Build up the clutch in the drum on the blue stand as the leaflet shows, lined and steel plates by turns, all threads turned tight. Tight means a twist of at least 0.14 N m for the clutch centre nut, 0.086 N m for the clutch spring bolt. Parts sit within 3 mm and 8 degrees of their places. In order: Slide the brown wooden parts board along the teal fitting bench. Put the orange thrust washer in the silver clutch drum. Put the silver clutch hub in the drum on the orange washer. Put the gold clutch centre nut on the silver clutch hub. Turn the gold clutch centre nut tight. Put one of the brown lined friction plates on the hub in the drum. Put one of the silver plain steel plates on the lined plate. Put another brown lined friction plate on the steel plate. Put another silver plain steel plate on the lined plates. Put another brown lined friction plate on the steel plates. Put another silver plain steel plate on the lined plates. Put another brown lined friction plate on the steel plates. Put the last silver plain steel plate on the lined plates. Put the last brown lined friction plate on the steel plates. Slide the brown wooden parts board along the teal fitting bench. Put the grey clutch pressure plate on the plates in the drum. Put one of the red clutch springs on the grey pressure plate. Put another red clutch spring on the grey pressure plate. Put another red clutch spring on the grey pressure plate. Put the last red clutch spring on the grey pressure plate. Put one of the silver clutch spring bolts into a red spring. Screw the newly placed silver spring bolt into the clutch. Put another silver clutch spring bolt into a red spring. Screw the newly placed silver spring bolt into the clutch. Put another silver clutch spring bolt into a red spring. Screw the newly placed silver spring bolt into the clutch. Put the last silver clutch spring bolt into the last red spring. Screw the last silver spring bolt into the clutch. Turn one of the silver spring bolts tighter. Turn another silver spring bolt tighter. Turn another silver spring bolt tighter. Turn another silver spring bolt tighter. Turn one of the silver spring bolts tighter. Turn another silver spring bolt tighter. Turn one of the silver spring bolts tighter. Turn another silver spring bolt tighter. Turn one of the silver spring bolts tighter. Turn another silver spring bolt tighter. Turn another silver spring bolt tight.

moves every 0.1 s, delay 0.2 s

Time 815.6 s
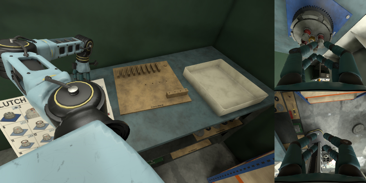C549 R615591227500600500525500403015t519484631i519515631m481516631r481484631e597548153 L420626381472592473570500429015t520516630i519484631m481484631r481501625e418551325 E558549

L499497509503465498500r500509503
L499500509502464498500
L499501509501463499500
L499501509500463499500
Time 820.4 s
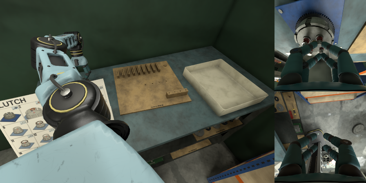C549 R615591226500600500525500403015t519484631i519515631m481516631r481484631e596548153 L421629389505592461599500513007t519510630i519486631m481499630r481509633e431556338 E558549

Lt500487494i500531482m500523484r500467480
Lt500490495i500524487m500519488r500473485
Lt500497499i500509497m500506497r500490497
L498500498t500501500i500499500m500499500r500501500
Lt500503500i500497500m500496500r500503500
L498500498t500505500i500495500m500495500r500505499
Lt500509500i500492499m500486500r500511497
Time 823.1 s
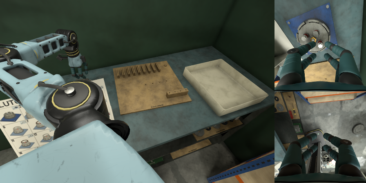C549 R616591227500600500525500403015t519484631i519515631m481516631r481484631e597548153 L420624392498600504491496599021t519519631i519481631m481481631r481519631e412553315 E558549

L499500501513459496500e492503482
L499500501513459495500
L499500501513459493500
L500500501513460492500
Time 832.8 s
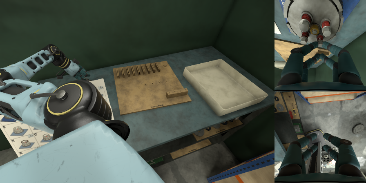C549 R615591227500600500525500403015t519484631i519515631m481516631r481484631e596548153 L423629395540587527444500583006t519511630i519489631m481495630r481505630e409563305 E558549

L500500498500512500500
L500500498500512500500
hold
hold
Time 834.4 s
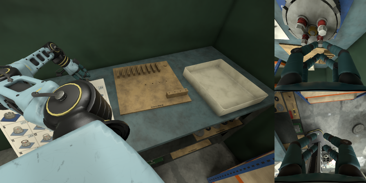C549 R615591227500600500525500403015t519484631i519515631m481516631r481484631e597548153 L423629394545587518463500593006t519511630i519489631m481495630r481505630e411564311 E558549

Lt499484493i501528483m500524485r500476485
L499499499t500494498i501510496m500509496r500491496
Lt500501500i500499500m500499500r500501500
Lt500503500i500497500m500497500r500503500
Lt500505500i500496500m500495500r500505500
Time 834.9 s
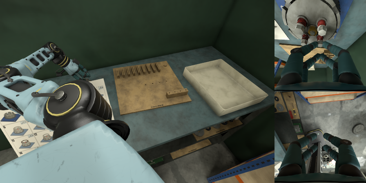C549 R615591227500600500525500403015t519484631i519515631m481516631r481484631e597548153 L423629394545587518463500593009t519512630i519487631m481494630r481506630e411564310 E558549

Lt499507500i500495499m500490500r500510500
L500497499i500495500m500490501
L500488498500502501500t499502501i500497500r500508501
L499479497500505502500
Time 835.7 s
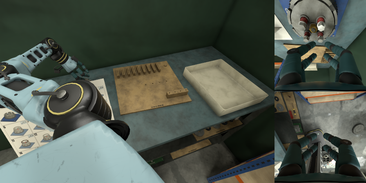C549 R616591227500600500525500403015t519484631i519515631m481516631r481484631e597548153 L422624392544589513474499597021t518519631i519481631m481482631r481518631e410561311 E558549

L493499486499537507500
L493501486499537505500
L493501485498538504500
L493501485498538502500
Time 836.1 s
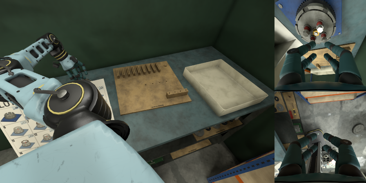C549 R616592227500600500525500403015t519484631i519515631m481516631r481484631e597548153 L420624388538592497513498599021t518518631i519481631m481482631r481518631e412560315 E558549

L493500485497538501500
L493501485496538499500
L493501485496538498500e511500518
L494501485495538496500e512503516
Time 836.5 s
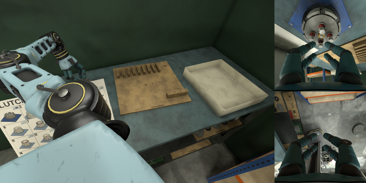C549 R616592227500600500525500403015t519484631i519515631m481516631r481484631e597548153 L418624383532593480551501586021t518518631i519481631m481482631r481518631e415558321 E558549

L494501485495537495500e512502517
L494503486494535494500e514502518
L495510489495527494500
L496517492497518496500
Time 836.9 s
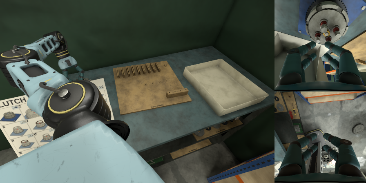C549 R616591227500600500525500403015t519484631i519515631m481516631r481484631e597548153 L416624379525590464580501559021t518518631i519481631m481482631r481518631e419558326 E558549

L498515496
hold
L499504498
L499501498
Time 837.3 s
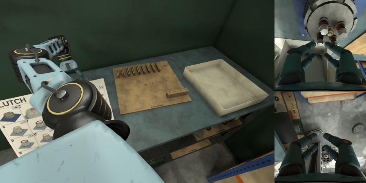C549 R616591227500600500525500403015t519484631i519515631m481516631r481484631e597548153 L415629377522588457589500546021t518518631i519481631m481482631r481518631e422560329 E558549

L499500498500500500500
hold
L500499499
L500499499500503500500t500495500i500505500m500505500r500495500
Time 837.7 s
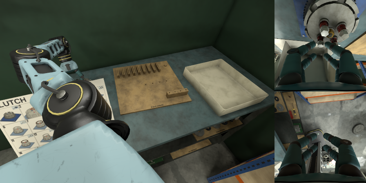C549 R616591227500600500525500403015t519484631i519515631m481516631r481484631e597548153 L415629377522588457589500546021t518518631i519481631m481482631r481518631e422560329 E558549

L499499498500518500500
L498499498500532500500t500495500i500505500m500505500r500495500
L498499498500531500500t500495500i500505500m500505500r500495500
Lt500499500i500502500m500505500r500495500
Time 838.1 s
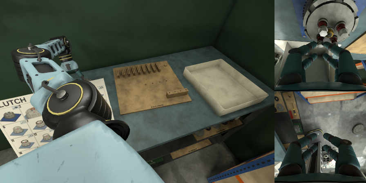C549 R616591227500600500525500403015t519484631i519515631m481516631r481484631e597548153 L415629377516588455594500533013t518515631i519485631m481486631r481514631e423559330 E558549

Li500501500m500505500r500495500
Lm500505500r500495500
L499500499m500505500r500495500
Lt500498499i500503499m500501500r500499500
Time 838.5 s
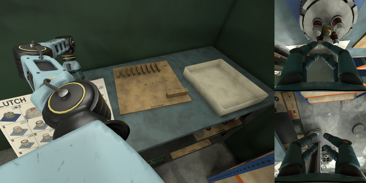C549 R615591227500600500525500403015t519484631i519515631m481516631r481484631e597548153 L414629377508588452599500516013t518514632i519485632m481491631r481509631e423558331 E558549

Lt500493497i500511496m500507496r500493496
hold
Lt500493498m500507496r500493496
hold
hold
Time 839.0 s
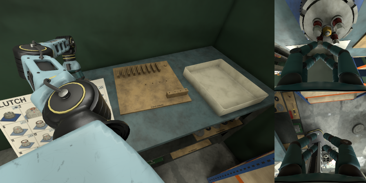C549 R615591227500600500525500403015t519484631i519515631m481516631r481484631e597548153 L414629377508588452599500516009t518512631i519486631m481494630r481506630e423558331 E558549

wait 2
L499500499500501500500
L499500499500506500500
L498500499500511500500
L498500499500515500500
L498500499500516500500
L498500499500513500500
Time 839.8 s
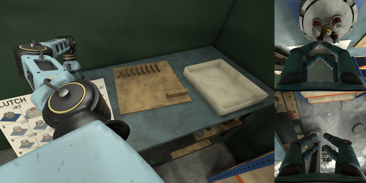C549 R615591227500600500525500403015t519484631i519515631m481516631r481484631e597548153 L414629377505588452600500510009t518512631i519486631m481494630r481506630e423558331 E558549

hold
hold
hold
hold
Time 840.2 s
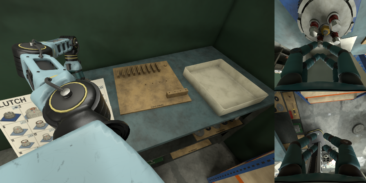C549 R615591227500600500525500403015t519484631i519515631m481516631r481484631e596548153 L413629377498587452600500497009t518512631i519487631m481494630r481506630e423557331 E558549

L499500499500508500500
L498500499500516500500e497502496
L498500499500522500500
L498500499500524500500
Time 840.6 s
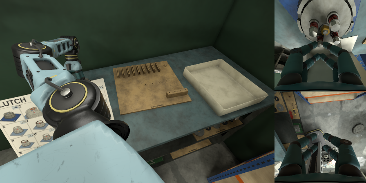C549 R615591227500600500525500403015t519484631i519515631m481516631r481484631e597548153 L413629377496587452600500493009t518512631i519487631m481494630r481506630e423557331 E558549

L498500499500518500500
L499500499500511500500
hold
hold
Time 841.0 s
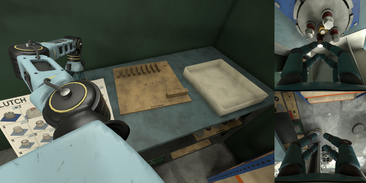C549 R615591227500600500525500403015t519484631i519515631m481516631r481484631e597548153 L413629377486588454596500471009t518512631i519487631m481494630r481506630e422557330 E558549

hold
hold
L499500499500508500500
L498500499500515500500
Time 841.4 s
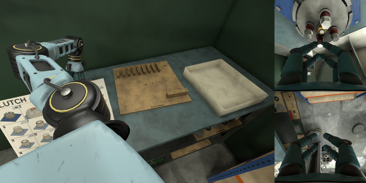C549 R616591227500600500525500403015t519484631i519515631m481516631r481484631e597548153 L413629377485588454595500468009t518512631i519487631m481494630r481506630e422557330 E558549

L498500500500521500500
L498500500500523500500
L498500500500517500500
hold
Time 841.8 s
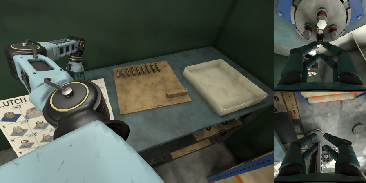C549 R615591227500600500525500403015t519484631i519515631m481516631r481484631e597548153 L412629377477588458588500452009t518512631i519487631m481494630r481506630e420555328 E558549

L499500499i500510496m500507497r500493497
L499500499500502500500
Lt500493498i500511496m500508497r500492497
Lt500492497i500512495m500509496r500491496
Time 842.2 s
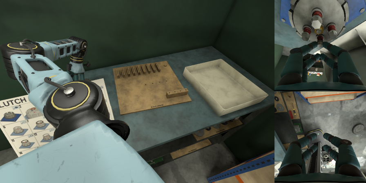C549 R615591227500600500525500403015t519484631i519515631m481516631r481484631e597548153 L412629377473587460583500444009t518512631i519487631m481494630r481506630e420555328 E558549

L500500499500501500500t500491496i500514494m500511495r500489495
L499500499500507500500
L499500500500514500500t500490496i500516493m500513494r500487494
L498500500500520500500t500489496i500517493m500514493r500486493
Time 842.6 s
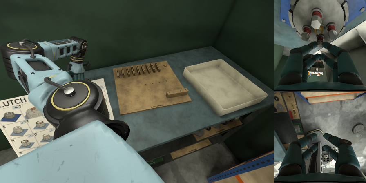C549 R615591227500600500525500403015t519484631i519515631m481516631r481484631e597548153 L412629377472587460582500443008t518512631i519487631m481494630r481506630e420555328 E558549

L498500500500522500500t500489495i500519492m500515492r500485492e494499493
L499500500500517500500t500488495i500520491m500516491r500484491
Lt500487494i500521490m500517490r500483490
Lt500486494i500522490m500518490r500482490
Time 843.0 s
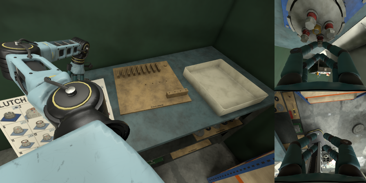C549 R615591227500600500525500403015t519484631i519515631m481516631r481484631e597548153 L411629378464587468567501426008t518511631i519487631m481495630r481505630e418554326 E558549

Lt500486493i500523488m500519489r500481489
Lt500485493i500524488m500520488r500480488
Lt500484492i500525486m500521487r500478487
L500500499500501500500i500526486m500522486r500477486
L499500500500505500500t500483492i500527485m500523486
L499500500500511499500t500482491i500528484m500524484r500476484
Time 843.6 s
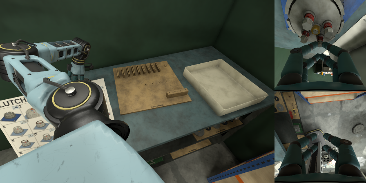C549 R616591227500600500525500403015t519484631i519515631m481516631r481484631e597548153 L411629378463587468566501424007t518511630i519488631m481495630r481505630e418554325 E558549

L499500500500515499500i500529483m500525483r500475483
L499500500500518500500t500481490i500530482m500526483r500474482
L499500500500518500500t501480490i500531482m500527482r500473482
L499500501500518500500t501479489i500532480m500528481r500472481
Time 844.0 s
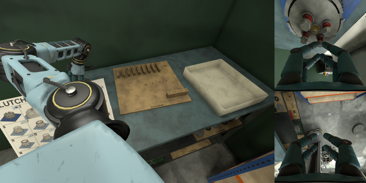C549 R616591227500600500525500403015t519484631i519515631m481516631r481484631e597548154 L411629378460588473557500418007t518511630i519488631m481495629r481505630e417553324 E558549

L499500500500513500500i500533479m500529479r500471479
L500500500t500478488i500534478m500530479r500470479
hold
hold
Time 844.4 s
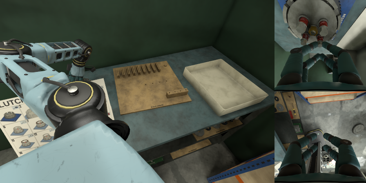C549 R616591227500600500525500403015t519484631i519515631m481516631r481484631e597548154 L410629379456587480542501409007t519511630i519488631m481495629r481505630e415551322 E558549

hold
L500500500500507500500e498502498
L500500500500513500500
L500500501500518500500
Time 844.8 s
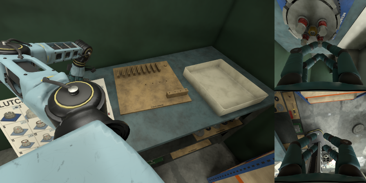C549 R616591227500600500525500403015t519484631i519515631m481516631r481484631e597548154 L411629379455587481540501409006t519511630i519488631m481495629r481505630e415551322 E558549

L500500501500519500500
L500500501499515500500
L500500500
hold
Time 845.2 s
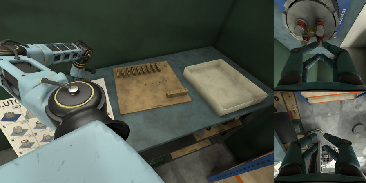C549 R616591227500600500525500403015t519484631i519515631m481516631r481484631e597548154 L410629379452587489524501403006t519511630i519488631m481495629r481505630e414550319 E558549

hold
hold
L500500500500506499500
L500500500500512499500e496499493
